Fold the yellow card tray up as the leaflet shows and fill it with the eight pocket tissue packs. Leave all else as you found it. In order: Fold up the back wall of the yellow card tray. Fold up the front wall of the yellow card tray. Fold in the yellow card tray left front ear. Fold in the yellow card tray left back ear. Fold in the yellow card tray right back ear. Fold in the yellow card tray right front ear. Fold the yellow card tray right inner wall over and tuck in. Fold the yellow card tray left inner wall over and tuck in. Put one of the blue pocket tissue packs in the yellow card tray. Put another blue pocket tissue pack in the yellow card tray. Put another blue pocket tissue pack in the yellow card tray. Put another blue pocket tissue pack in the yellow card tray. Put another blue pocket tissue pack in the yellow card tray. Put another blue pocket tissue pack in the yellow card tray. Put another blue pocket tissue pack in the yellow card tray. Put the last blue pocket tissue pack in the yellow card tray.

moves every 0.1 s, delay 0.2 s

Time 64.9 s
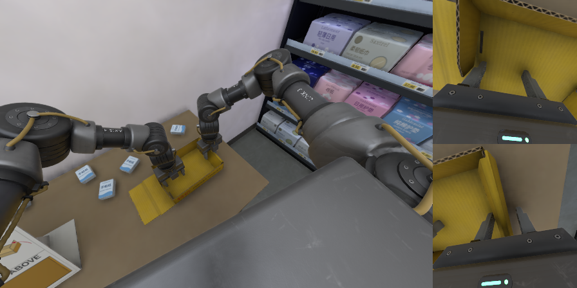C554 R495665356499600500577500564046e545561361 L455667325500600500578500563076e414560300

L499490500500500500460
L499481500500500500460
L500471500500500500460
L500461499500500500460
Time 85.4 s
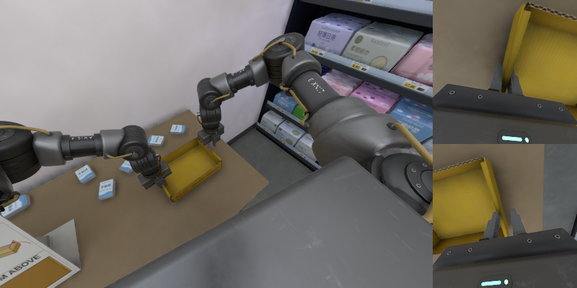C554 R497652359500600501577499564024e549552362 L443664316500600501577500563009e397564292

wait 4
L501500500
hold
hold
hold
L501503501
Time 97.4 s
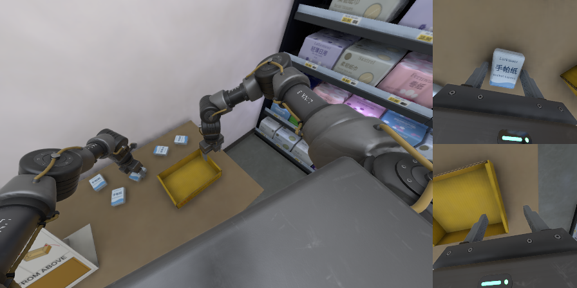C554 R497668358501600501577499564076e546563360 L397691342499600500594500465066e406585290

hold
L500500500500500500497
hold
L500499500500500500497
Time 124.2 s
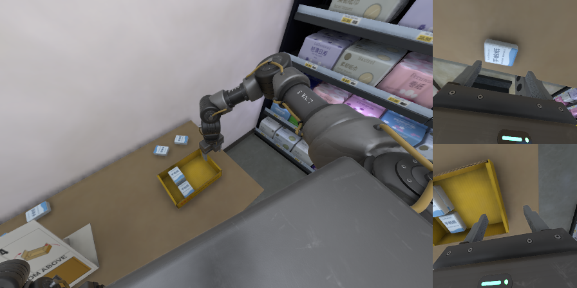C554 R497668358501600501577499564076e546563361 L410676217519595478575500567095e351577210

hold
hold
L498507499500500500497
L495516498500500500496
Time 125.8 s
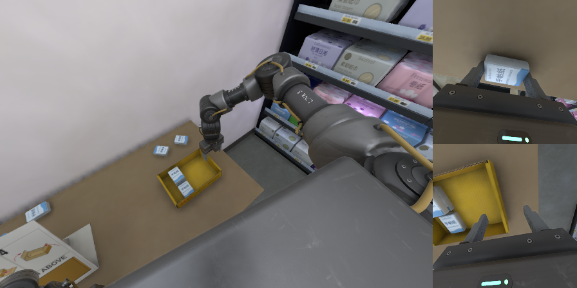C554 R497668358501600501577499564076e546563360 L408691215520595476575501567076e353584208

hold
hold
hold
hold
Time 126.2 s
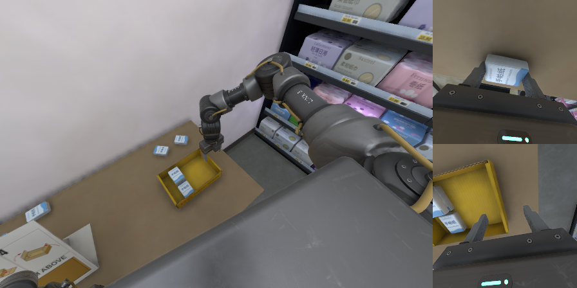C554 R497668358501600501577499564076e546563361 L408691215520595477575500567074e353584208

L500498500
L500491500
L500481500
L501468501
L503458504
L509457514e495481514
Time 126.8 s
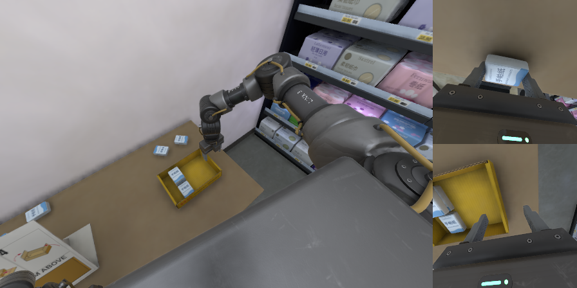C554 R497668358501600501577499564076e546563360 L408688215520595477575500567074e352582207

L516463527499500500500
L525477543
L531489556499501500500
L534497562
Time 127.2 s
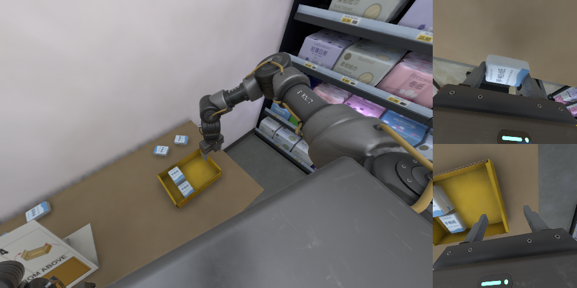C554 R497668358501600501577499564076e546563361 L410673220520595478574500567074e350575211

L535500564
L536500563
L537500563500501500500e535503570
L536500563e537499564
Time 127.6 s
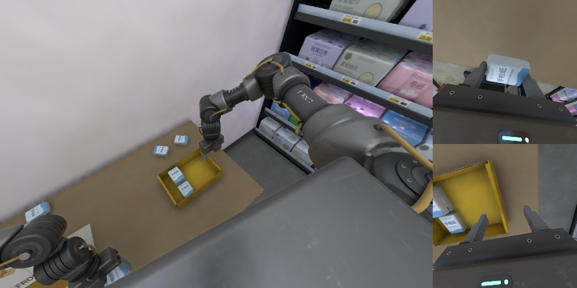C554 R497668358501600501577499564076e546563360 L422670241520595476575501566074e356579239

L536500564e539498558
L536501564e540500551
L536500563501501500500e542499547
L535500563e544497544
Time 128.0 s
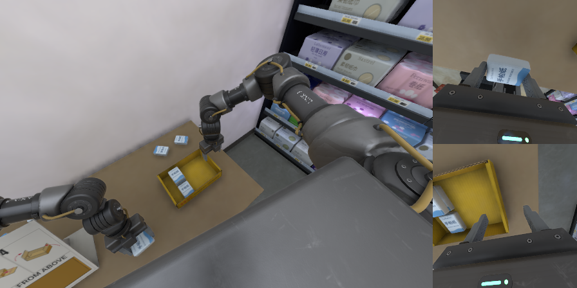C554 R497668358501600501577499564076e546563361 L434671262519595476576501565074e370580264

L535500563
L535500563
L535500563500501500500
L533500559
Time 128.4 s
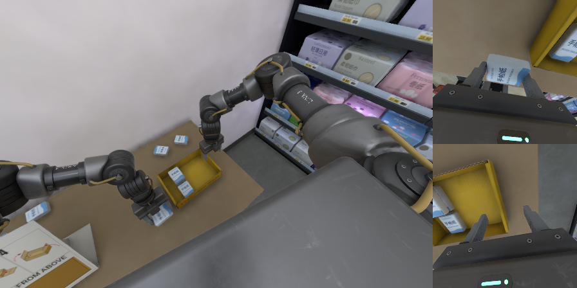C554 R497668358501600501577499564076e546563360 L449671289519595476576501565074e386579281

L530500552
L523500540501500500500
L516500529
L507500515
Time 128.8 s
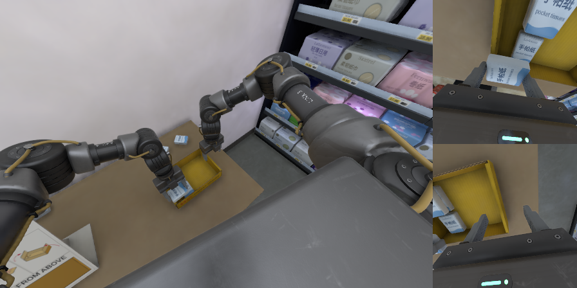C554 R497668358501600501577499564076e546563360 L461671311519595475577501564074e406578293

hold
hold
hold
hold
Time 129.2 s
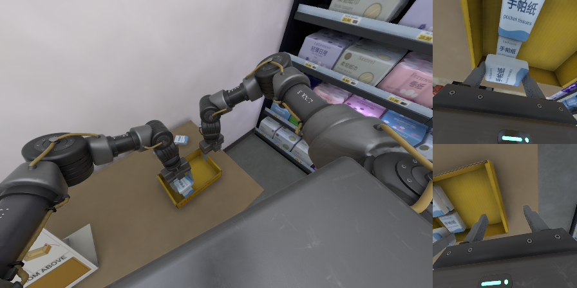C554 R497668358501600501577499564076e546563360 L465671319519595476577501564074e414577296

L500509500
L500519500
L500529499
L500529500
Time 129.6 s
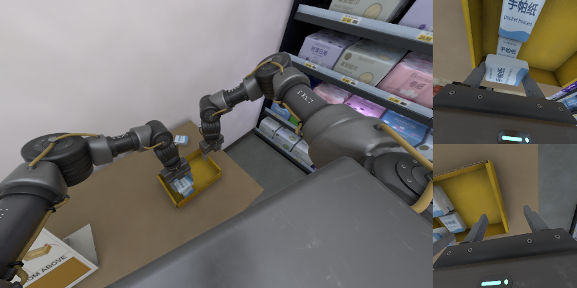C554 R497668358501600501577499564076e546563360 L465672319519595476577501564074e414578296

L500525500
L500518500
L500510500
hold
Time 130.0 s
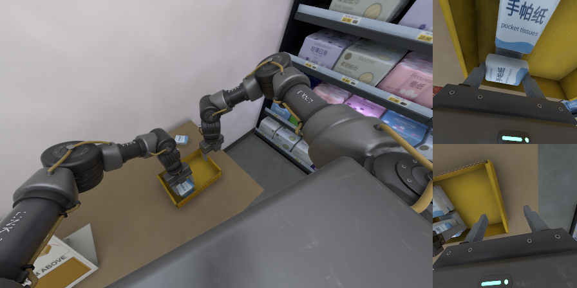C554 R497668358501600501577499564076e546563360 L465682319519595476577501564074e419584295

hold
hold
L499500500500500500511
hold
hold
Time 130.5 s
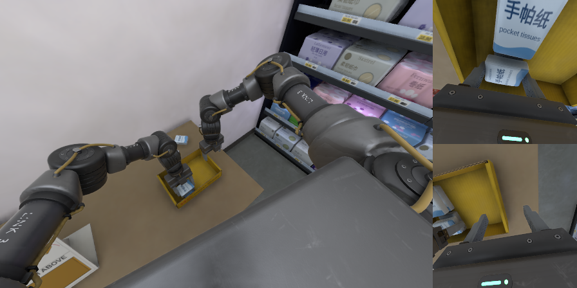C554 R497668358501600501577499564076e546563360 L465685319519595476577501564074e420586295

hold
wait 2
L501496499
L501489499
L499478500
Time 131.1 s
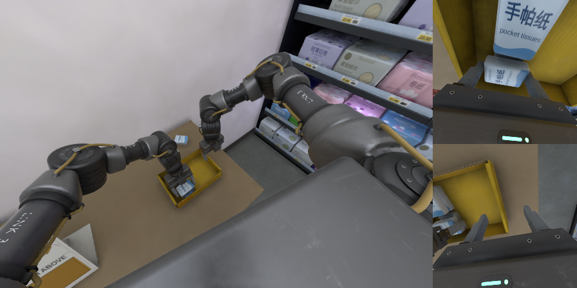C554 R497668358501600501577499564076e546563360 L465685319519595476577501564085e419586295

L496468500
L489466497
L477473493e470478496
L462482489
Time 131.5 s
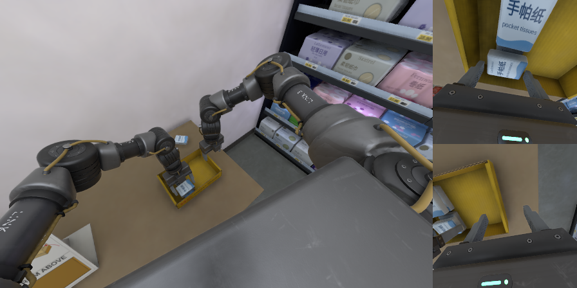C554 R497668358501600501577499564076e546563360 L465678318519595476577501564085e416582295

L449489486
L443492485
L445494485
L456495488
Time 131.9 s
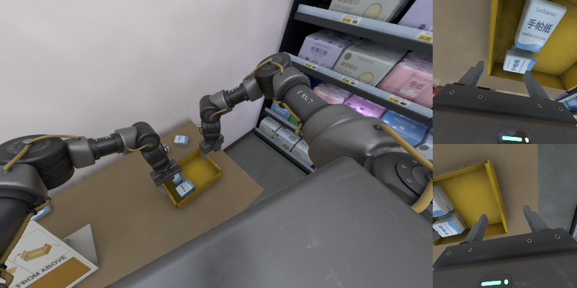C554 R497668358501600501577499564076e546563360 L453670315519595476577501564085e402575292

L469496491
L482498494
L491499497
hold
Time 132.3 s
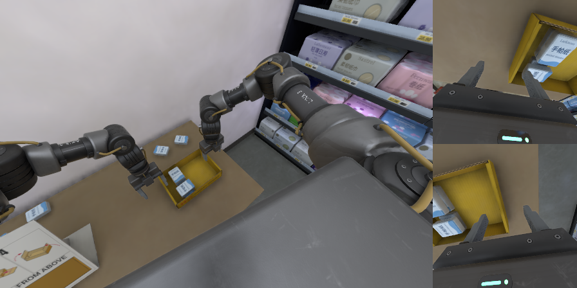C554 R497668358501600501577499564076e546563361 L436668310519595476577500564085e389572285

hold
hold
R500499500 L500499500
Re501501500 Le499499501
Re502503501 Le498501500
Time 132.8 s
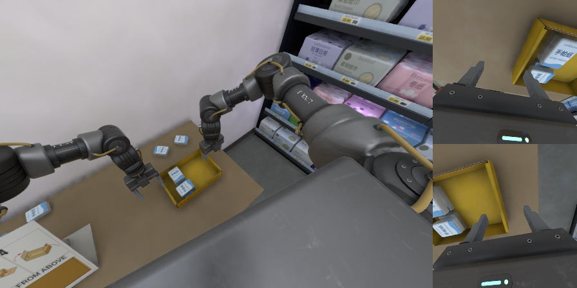C554 R497668358501600501577499564076e546563360 L433667310519595476577501564085e387571284

Re503504501 Le497504500
Re503504502 Le496505499
R500499499e503505502 Le495506500
Re504507502 Le495508499
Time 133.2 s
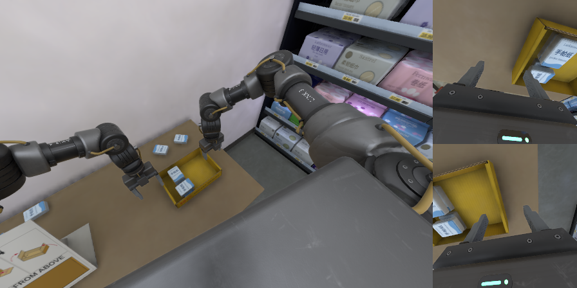C554 R497665358501600501577499564076e547561361 L433664310519595476577501564085e387569284

Re504507501 Le495508499
Re504506501 Le496508499
R500500500e503506501 Le497506499
Re502505500 L500500500e498506499
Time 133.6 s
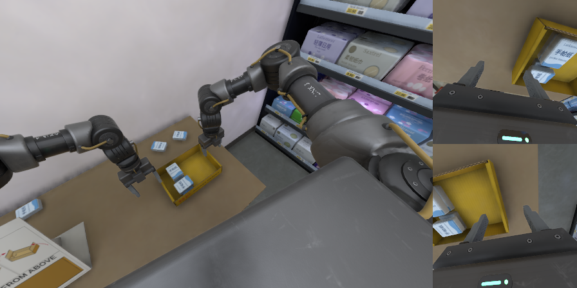C554 R497656358501600501577499564076e548555361 L433656310519595476577501564085e385563284

R500501500e501504500 Le499504500
Re501502500 Le500503501
hold
hold
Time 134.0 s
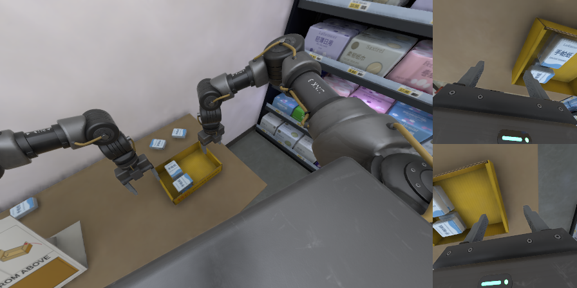C554 R497652358501600501577499564076e549552361 L433651310519595476577501564085e384560284

hold
B504500496
R500500500 B515500485
B531499470
R501502504 L501502504 B545498457
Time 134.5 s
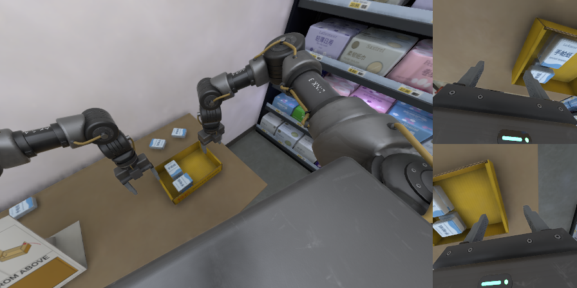C554 R497651358501600501577499564076e549552362 L433650310519595476577501564085e384560284

B553498450
B552498452
B546498457
B532499469
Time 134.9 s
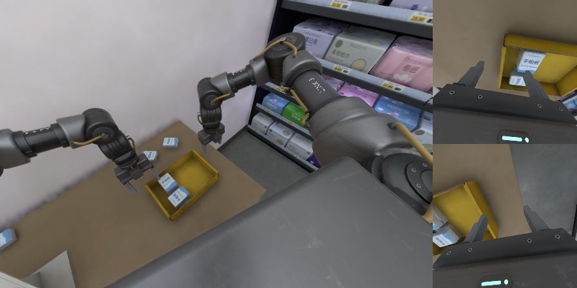C554 R498651358501600501577499563076e550552362 L433650310519595476577501564085e384560284

R501497495 B515500486
R500497494 L500498494
hold
R499497496501500500500
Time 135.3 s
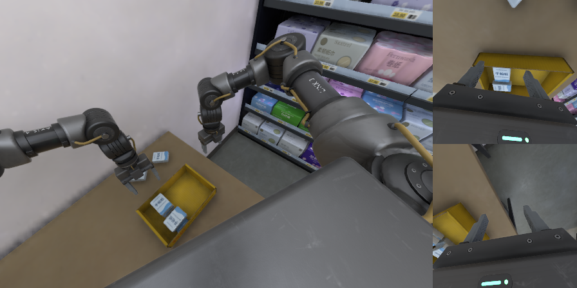C554 R498652357501600500577500564076e550551359 L433651309519595475577501564085e385560281

hold
hold
hold
hold
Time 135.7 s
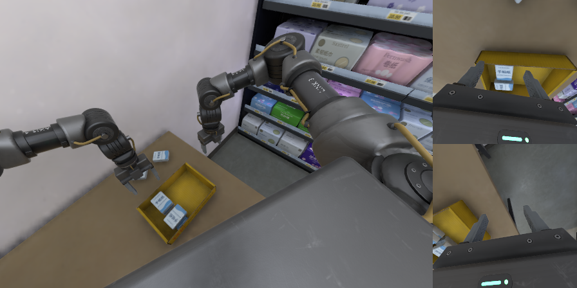C553 R497651359501600501577499564076e549552363 L433650310519595476577501564085e384560285

hold
hold
hold
hold
